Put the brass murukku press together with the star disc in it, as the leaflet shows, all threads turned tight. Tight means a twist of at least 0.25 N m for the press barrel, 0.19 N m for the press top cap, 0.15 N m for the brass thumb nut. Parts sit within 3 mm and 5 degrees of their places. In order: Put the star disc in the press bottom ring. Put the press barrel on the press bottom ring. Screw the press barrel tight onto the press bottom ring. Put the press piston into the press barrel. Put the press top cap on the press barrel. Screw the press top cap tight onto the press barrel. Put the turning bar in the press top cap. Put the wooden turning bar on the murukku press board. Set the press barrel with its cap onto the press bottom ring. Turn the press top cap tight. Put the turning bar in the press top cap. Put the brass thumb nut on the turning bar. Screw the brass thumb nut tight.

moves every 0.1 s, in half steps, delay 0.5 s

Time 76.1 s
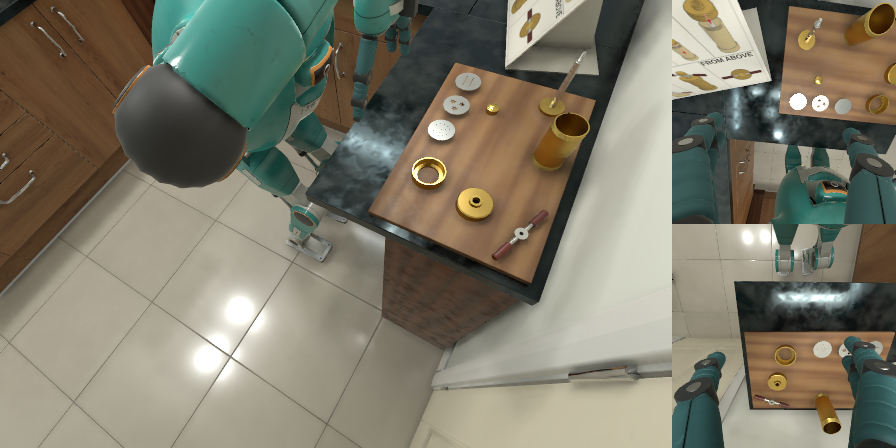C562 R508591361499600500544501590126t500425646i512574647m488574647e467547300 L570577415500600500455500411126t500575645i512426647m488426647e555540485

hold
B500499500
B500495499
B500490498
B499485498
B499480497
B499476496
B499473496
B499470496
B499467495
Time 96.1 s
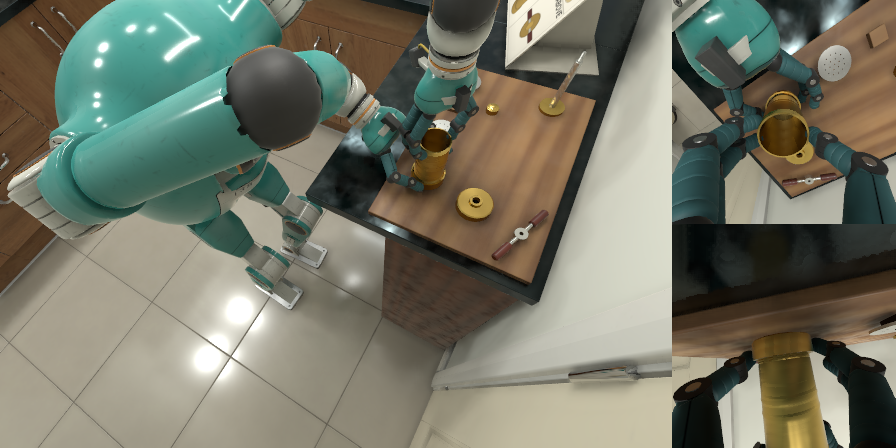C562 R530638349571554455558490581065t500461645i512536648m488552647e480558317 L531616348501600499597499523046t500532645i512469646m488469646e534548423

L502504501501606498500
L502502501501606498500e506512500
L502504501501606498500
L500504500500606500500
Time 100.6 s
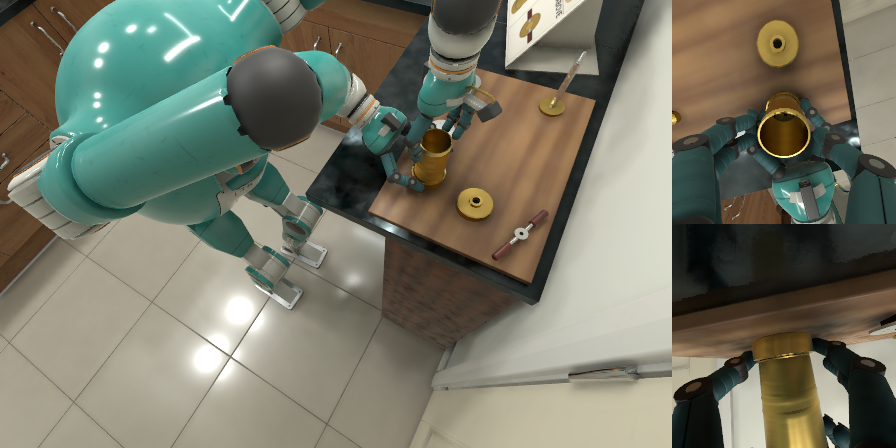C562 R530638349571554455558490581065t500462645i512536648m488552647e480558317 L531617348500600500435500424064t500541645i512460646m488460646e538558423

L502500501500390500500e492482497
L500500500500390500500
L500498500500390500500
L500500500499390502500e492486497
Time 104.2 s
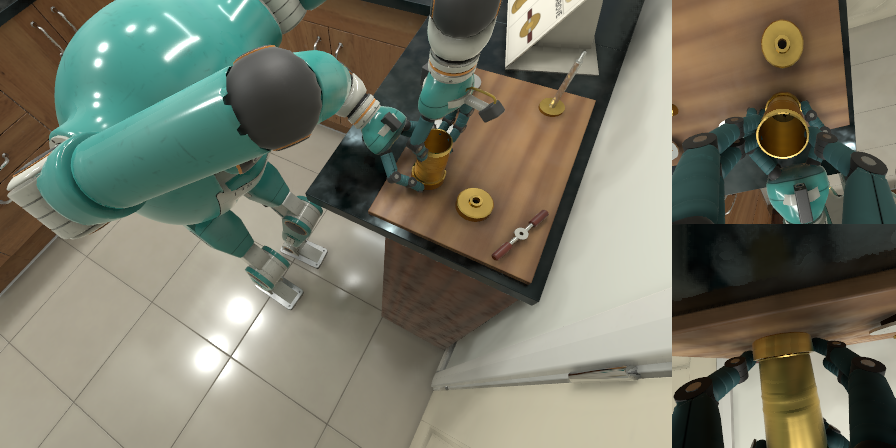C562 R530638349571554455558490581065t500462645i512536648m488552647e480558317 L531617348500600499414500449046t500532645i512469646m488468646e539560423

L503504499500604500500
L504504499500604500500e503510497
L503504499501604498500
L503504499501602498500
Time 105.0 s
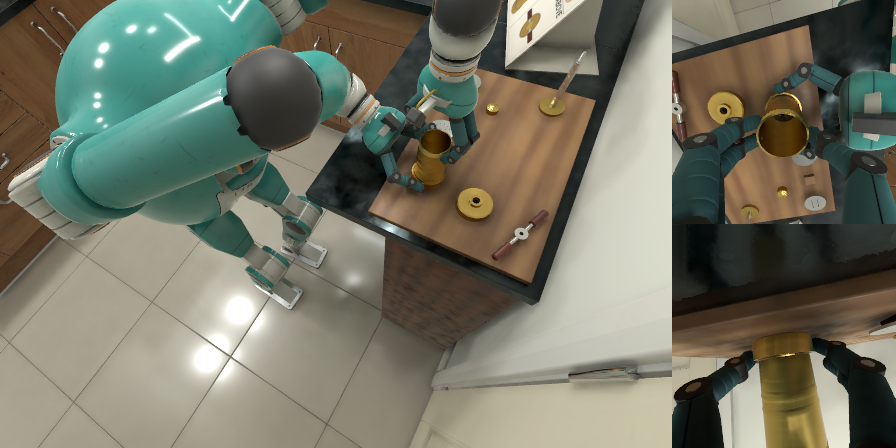C562 R530638349571554455558490581065t500462645i512536648m488552647e480558317 L531617348499600500446500584046t500532645i512469646m488468646e541565423

L500504500500500500500
Lt500477493i500519496m500519496
L501500498500496500500t500492498i500506499m500507499
L501498498500492500500t500501500i500499500m500499500
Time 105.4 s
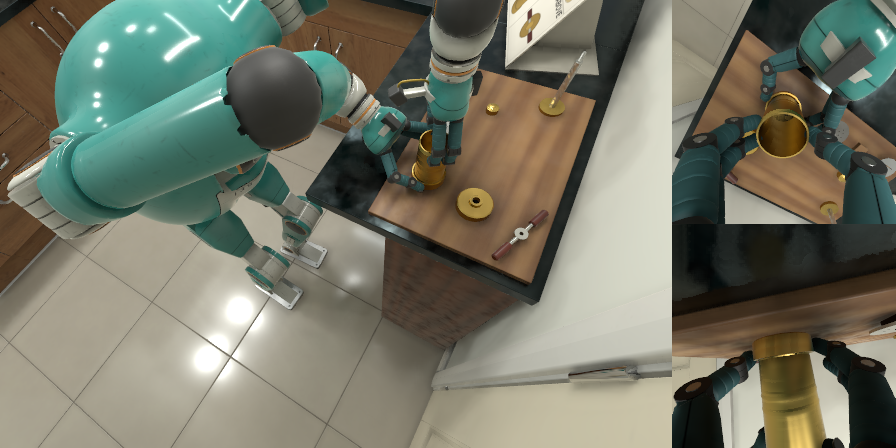C562 R530638349571554455558490581065t500462645i512536648m488552647e480558317 L531617348500600500499500600046t500532645i512469646m488468646e541566423

L502498501500490500500t500502500i500498500m500498500
L502500501500484500500t500502500i500497500m500497500
L500500500500448500500t500503500i500496500m500496500
L498500499500412500500t500507500i500493500m500494500
L498500499498394499500i500494500e495486502
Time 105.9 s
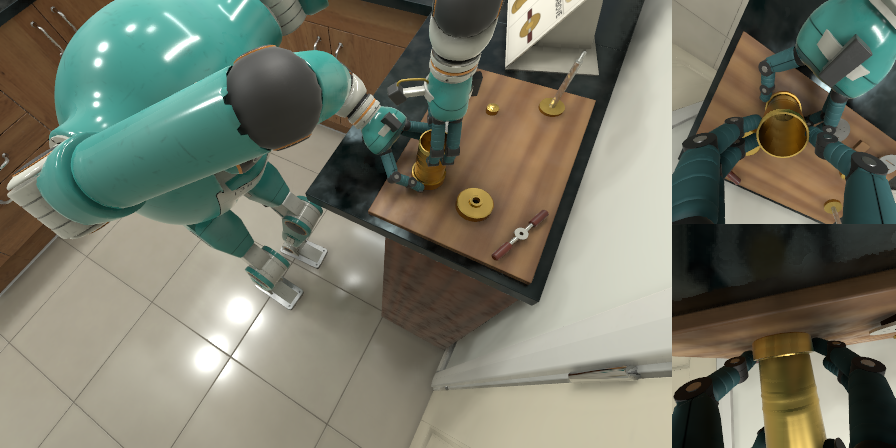C562 R530638349571554455558490581065t500462645i512536648m488552647e480558317 L531617348500600500497500600048t500533645i512468647m488468647e541566422

L500500500498390499500i500497500
L500498500499388502500t500501500i500499500
L500498500499388502500e495484502
L500500500500390500500
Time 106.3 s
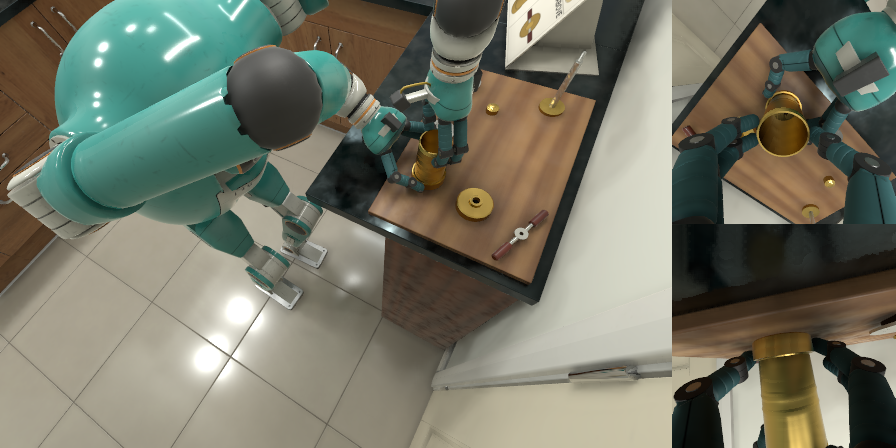C562 R530638349571554455558490581065t500462645i512536648m488552647e480558317 L531617348500600500461499592057t500537645i512463647m488463647e541565422

L498500499498390499500
L498502499498388499500e494484500
L500500500500390500500
L501498498499390502500
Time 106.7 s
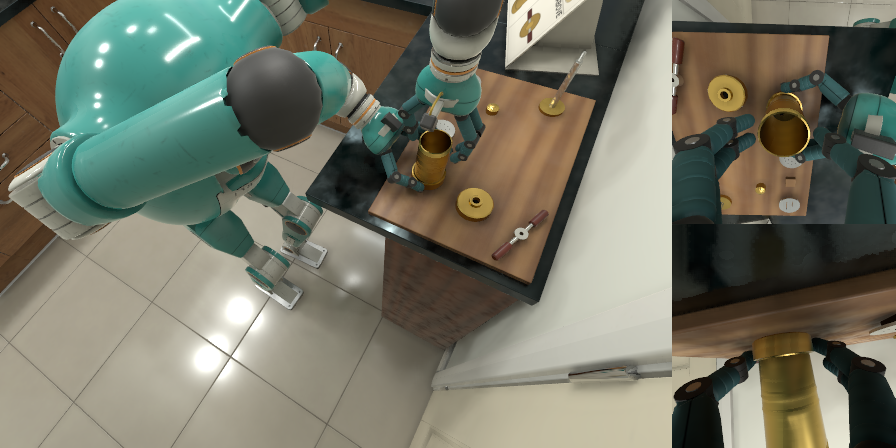C562 R530638349571554455558490581065t500462645i512536648m488552647e480558317 L531617348499600500406499533064t500541645i512460647m488460647e540562423

L501500498499390502500
L502502501500388500500e494484500
L500500500500390500500
L500498500498392499500
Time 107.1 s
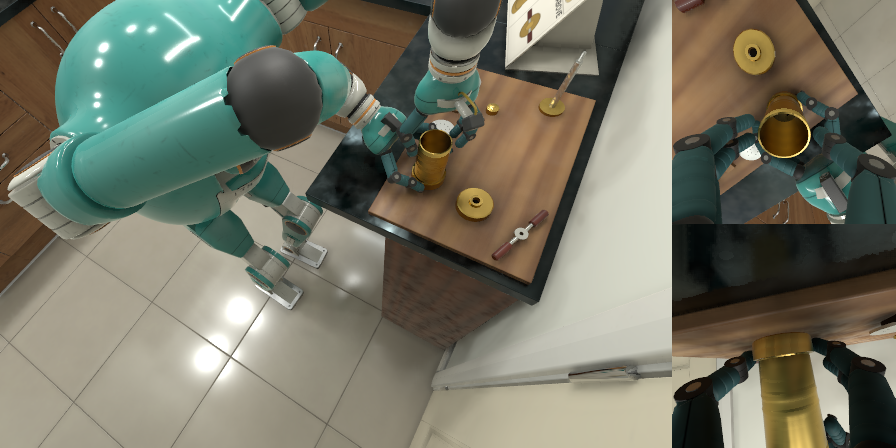C562 R530638349571554455558490581065t500462645i512536648m488552647e480558317 L531617348500600500412500453063t500541645i512460647m488460647e539559423

L500500500500390500500e494484500
L500500500500388500500
L500500500500388500500
L500500500500390500500e492484497
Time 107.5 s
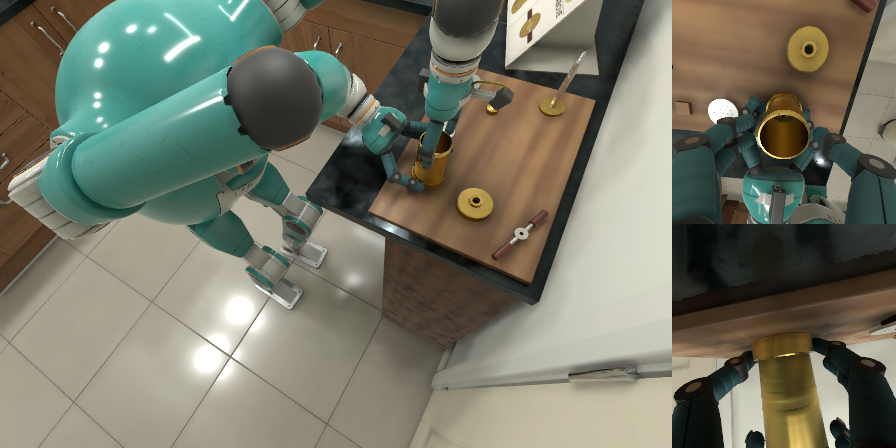C562 R530638349571554455558490581065t500462645i512536648m488552647e480558317 L531617348500600500475500403063t500541645i512460647m488460647e538556423

L500500500498390499500
L500500500498390499500
L501500503499388502500e492484499
L500500500499390502500
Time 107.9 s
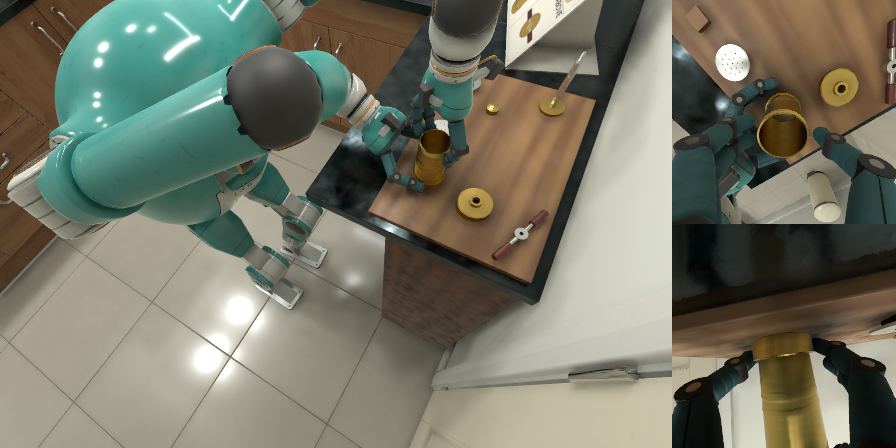C562 R530638349571554455558490581065t500462645i512536648m488552647e480558317 L531617348500600500554500416063t500541645i512460647m488460647e536554423

L500500500500396500500
L499500502500434500500
hold
L500500500
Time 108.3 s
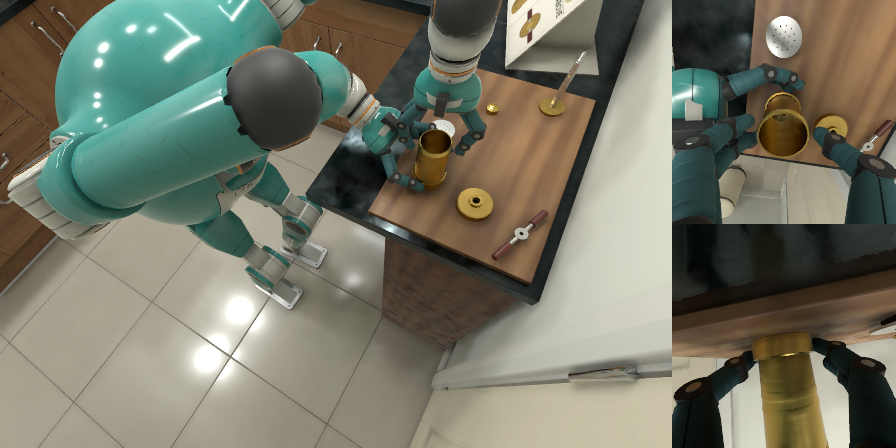C562 R530638349571554455558490581065t500462645i512536648m488552647e480558317 L531617348500600500598500483063t500541645i512460647m488460647e535550423

L500500500500500500500
hold
L500500500
Lt500496500i500504500m500504500
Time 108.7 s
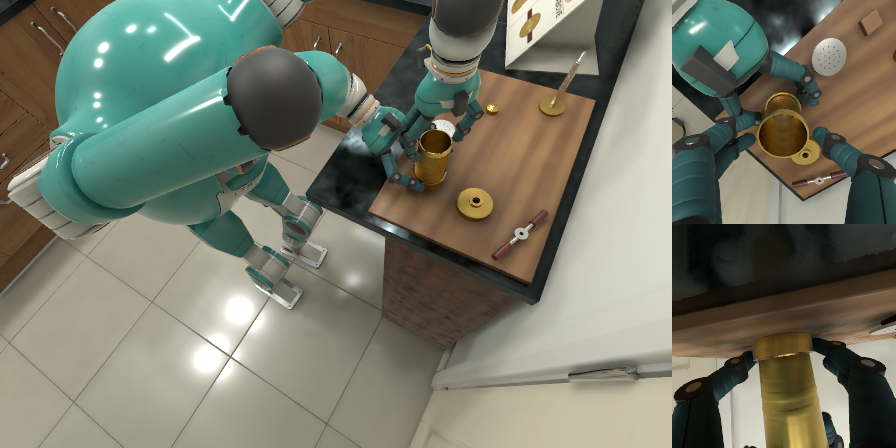C562 R530638349571554455558490581065t500462645i512536648m488552647e480558317 L531617348500600500595500532063t500541645i512460647m488460647e534548423

L501500498500504500500t500488500i500512500m500512500
L501500498500508500500t500488500i500512500m500512500
L500500500500508500500t500488500i500512500m500512500
L500502500500514500500t500496499i500503499m500503499
L500502500500550500500t500484496i500512497m500511497e501502503
L502504501500590500500t500473490i500520494m500520494
L500504500500606500500t500470489i500523493m500523493
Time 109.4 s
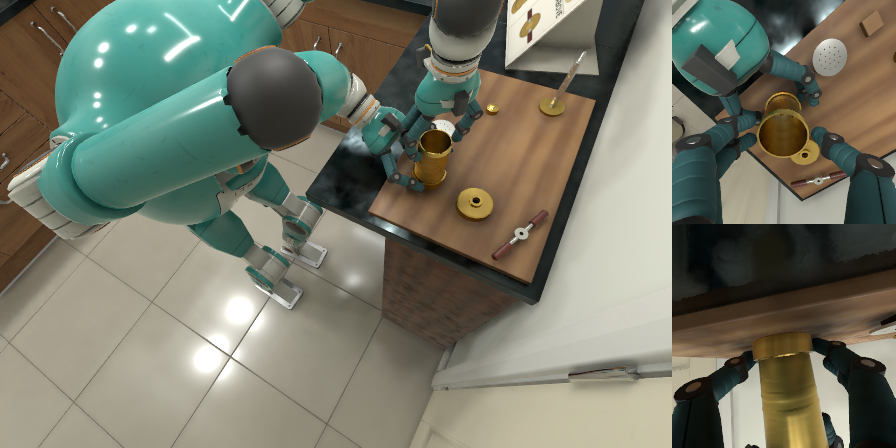C562 R530638349571554455558490581065t500462645i512536648m488552647e480558317 L531617348500600500595500530051t500535645i512466647m488466647e534549422

L500504500501610498500t500469489i500525493m500524493e508516501
L500504500501612498500
L500504500503612499500
L502504501502610501500m500524493e506514500
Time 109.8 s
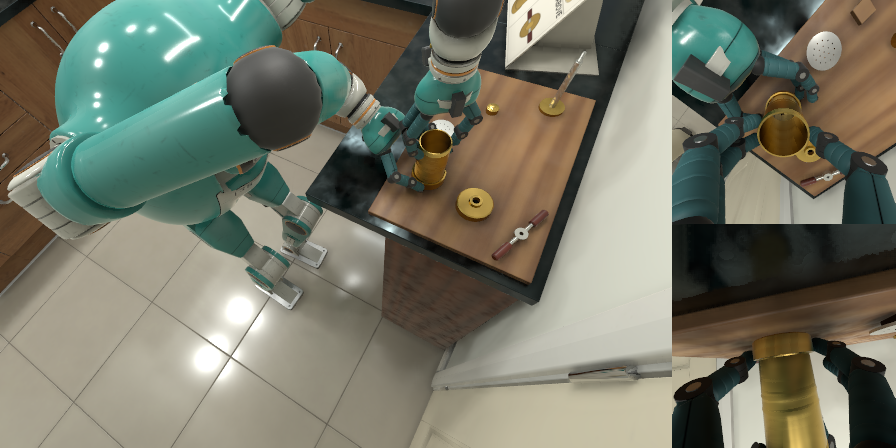C562 R530638349571554455558490581065t500462645i512536648m488552647e480558317 L531617348500600500600500503047t500533645i512468647m488469647e535550423

L502506501500610500500
L502504501501612498500
L502504501501612498500e506514502
L500506500500610500500
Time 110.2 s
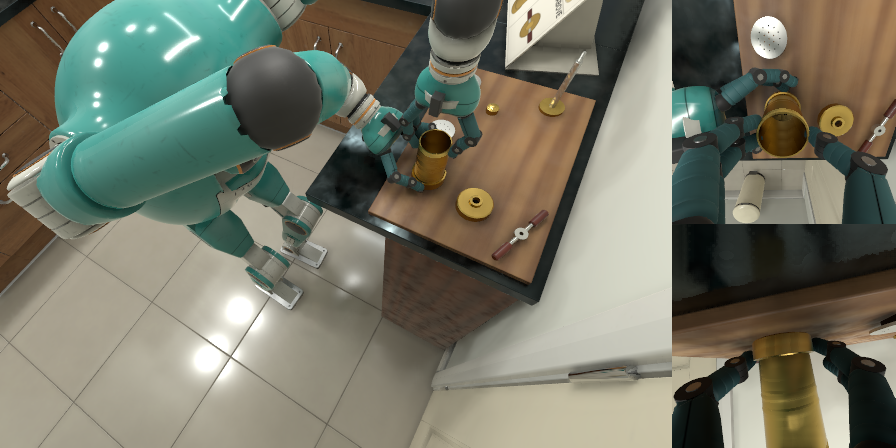C562 R530638349571554455558490581065t500462645i512536648m488552647e480558317 L531617348500600500570500429046t500532645i512469646m488469646e536553423

L502504501500610500500
L502504501501610498500e504512499
L502506501501610498500
L502504501501612498500
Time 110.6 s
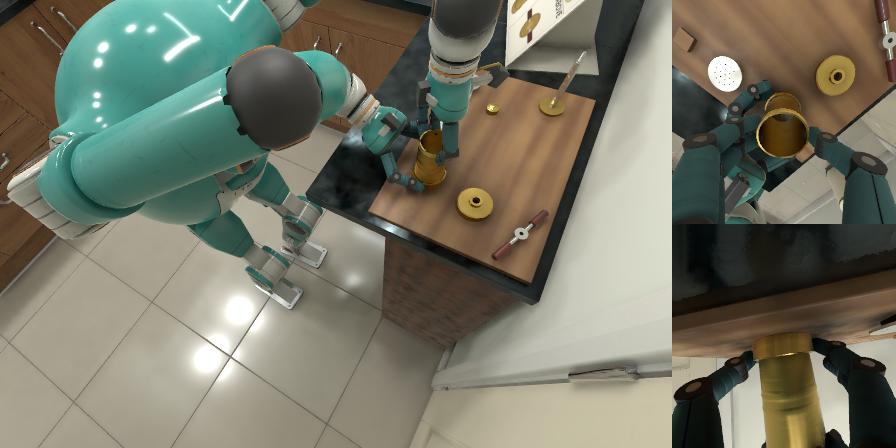C562 R530638349571554455558490581065t500462645i512536648m488552647e480558317 L531617348500600500495500400046t500532645i512469646m488469646e538556423

L502504501502610501500e505512498
L502504501502610501500
L503504499501612498500
L503504499501610498500e504512499
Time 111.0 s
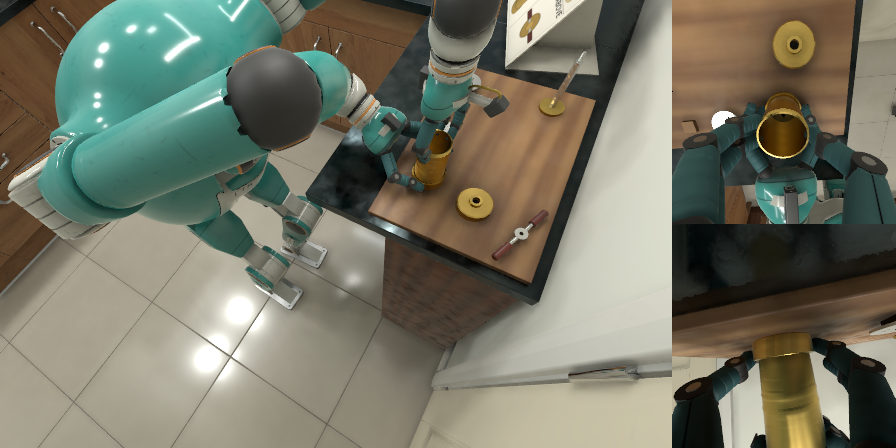C562 R530638349571554455558490581065t500462645i512536648m488552647e480558317 L531617348500600500423500436046t500532645i512469646m488469646e539559423

L503504499501610498500
L503504499500612500500
L503504499500612500500
L503504499501612498500e503510497
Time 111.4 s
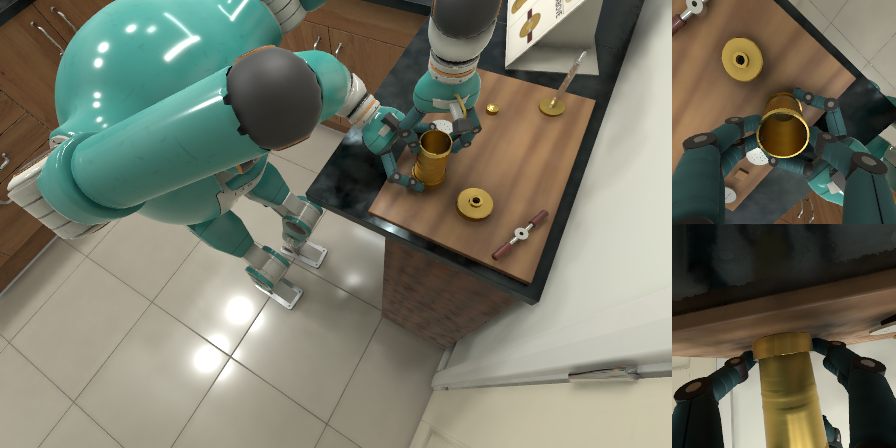C562 R530638349571554455558490581065t500462645i512536648m488552647e480558317 L531617348499600500401499513046t500532645i512469646m488469646e540562423

L503504499501602498500
L501504498500564500500
L501504498500524500500
hold
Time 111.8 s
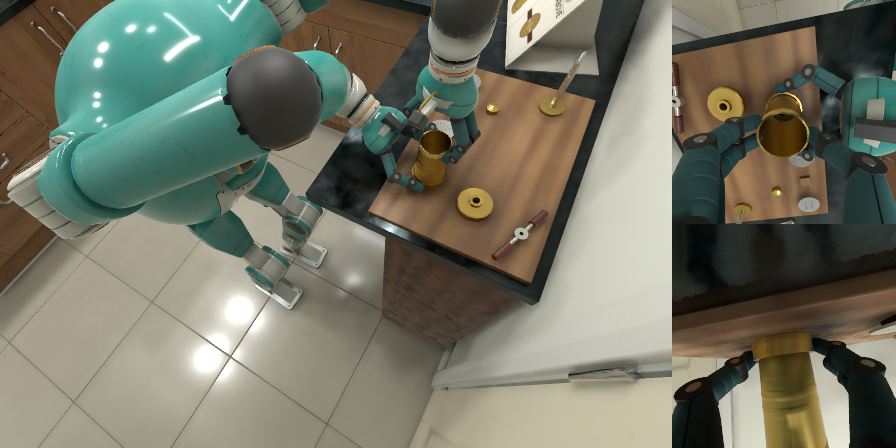C562 R530638349571554455558490581065t500462645i512536648m488552647e480558317 L531618348499600500442500582046t500532645i512469646m488469646e541565423

hold
L500502500500496500500t500484496i500513498m500512498
L500498500500492500500t500499500i500501500m500501500
L501498498500490500500t500502500i500499500m500499500
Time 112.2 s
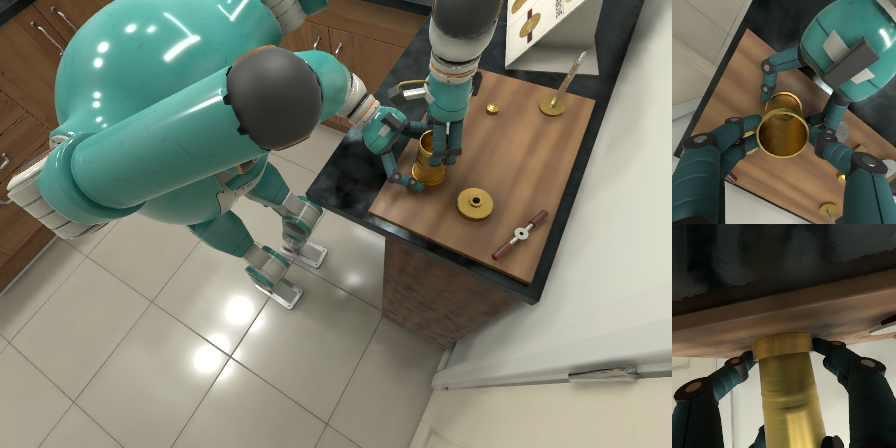C562 R530638349571554455558490581065t500462645i512536648m488552647e480558317 L531618348499600500498500600046t500532645i512469646m488469646e541567422

L501500498500484500500t500503500i500498500m500498500
L500500500500452500500t500503500i500496500m500497500
L500500500498416499500t500506500i500493500m500493500e495486502
L500500500498398499500t500507500
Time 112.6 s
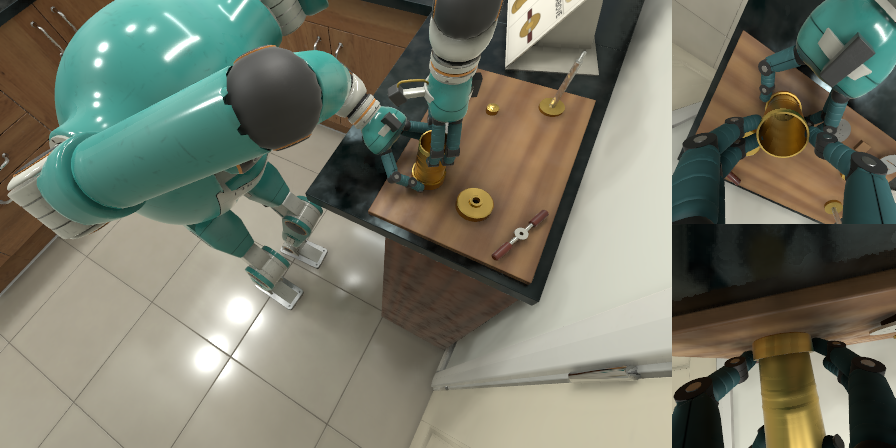C562 R530638349571554455558490581065t500462645i512536648m488552647e480558317 L531618348500600500498500600046t500532645i512468647m488468647e541566422

L497498501499396502500t500504500
L498500499499394502500e496486505
L500500500500396500500
L500500500500396500500
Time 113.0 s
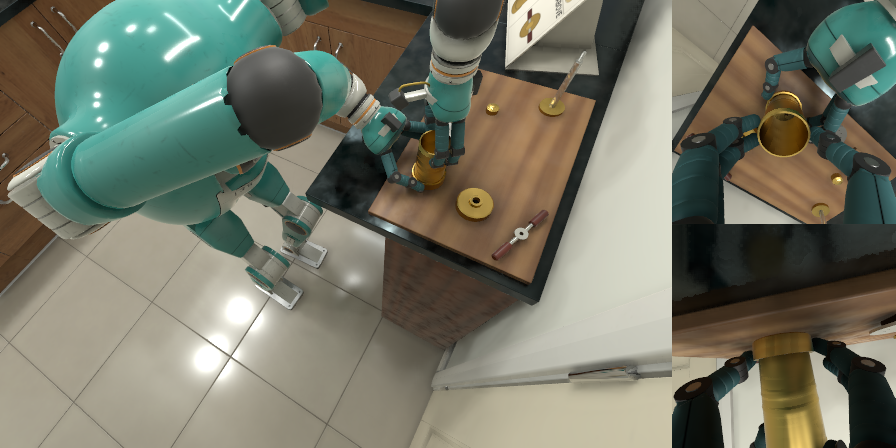C562 R530638349571554455558490581065t500462645i512536648m488552647e480558317 L531617348500600500471500596053t500536645i512465647m488466647e541565422

L500500500498396499500e495486502
L501500498498396499500
L500500500500396500500
L500500500499396502500e494486498
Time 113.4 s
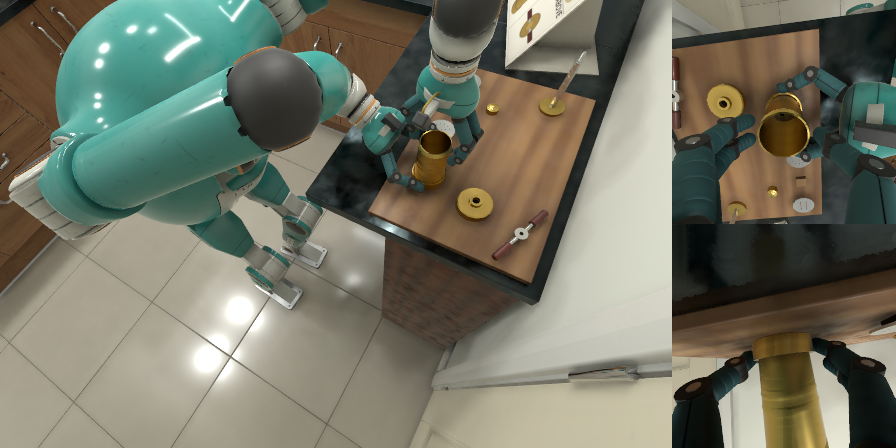C562 R530638349571554455558490581065t500462645i512536648m488552647e480558317 L531617348500600500412500547063t500541645i512460647m488460647e540562423

L500500500499394502500
L500500500498394499500
L500500500500396500500e494486498
L500500500500396500500
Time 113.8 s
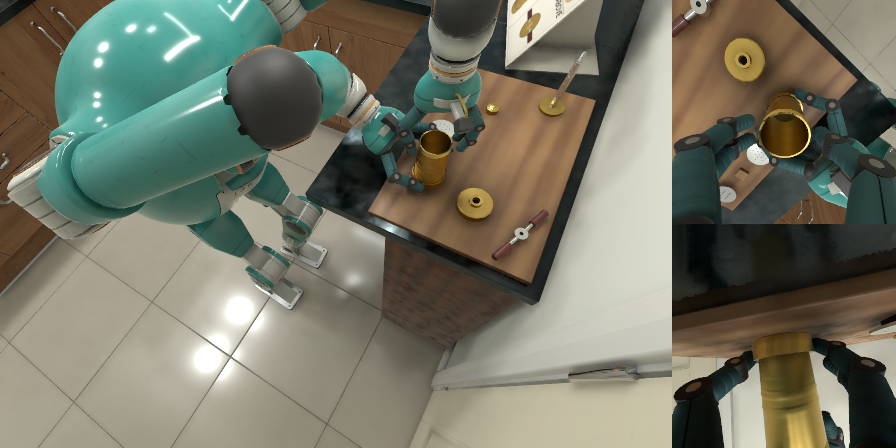C562 R530638349571554455558490581065t500462645i512536648m488552647e480558317 L531617348500600500404500472064t500541645i512460647m488460647e539560423

L501500498500396500500
L500500500500394500500e494484500
L500500500498394499500
L500500500498396499500
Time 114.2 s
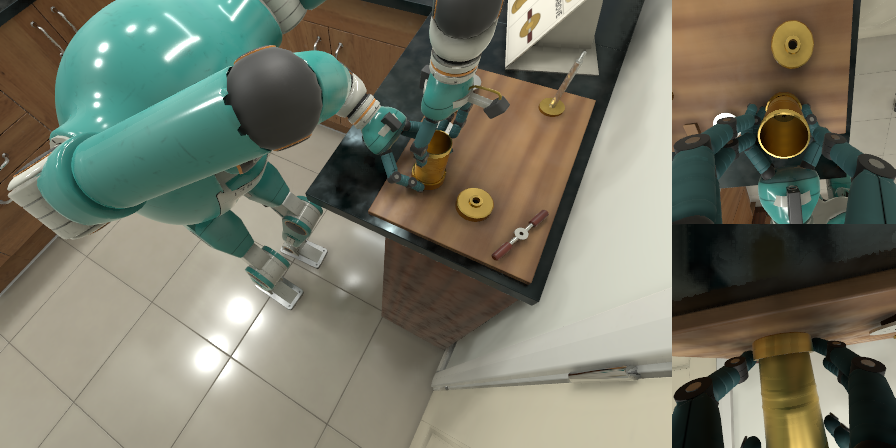C562 R530638349571554455558490581065t500462645i512536648m488552647e480558317 L531617348500600500452500412064t500541645i512460647m488460647e538557423

L500500500499396502500e494486500
L500500500499396502500
L500500500500396500500
L500500500500394500500e492484499
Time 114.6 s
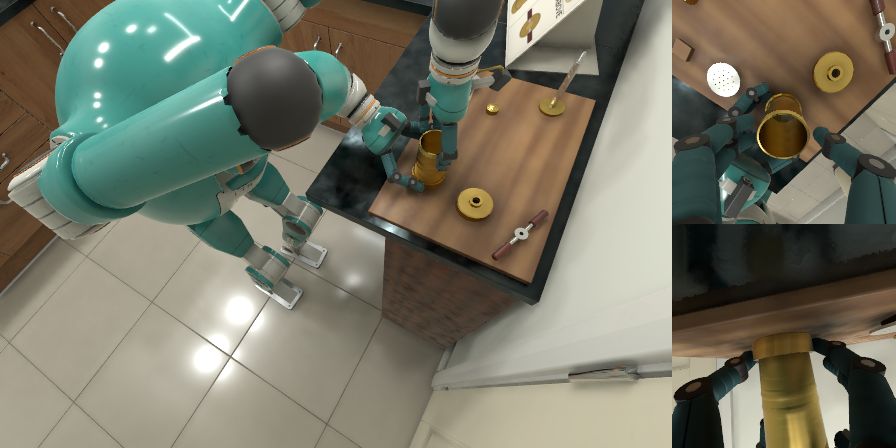C562 R530638349571554455558490581065t500462645i512536648m488552647e480558317 L531617348500600500528500404064t500541645i512460647m488460647e537554423

L500500500500400500500
L500498500500440500500
L499500502500478500500
hold
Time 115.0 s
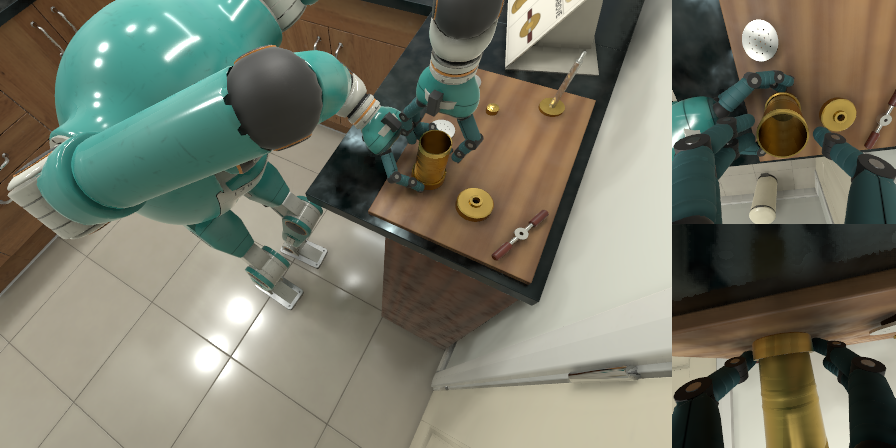C562 R530638349571554455558490581065t500462645i512536648m488552647e480558317 L531617348500600500587500451064t500541645i512460647m488460647e535551423

L500500500
Lt500496500i500504500m500504500
L500500500500504500500t500488500i500512500m500512500
L500500500500508500500t500488500i500512500m500512500
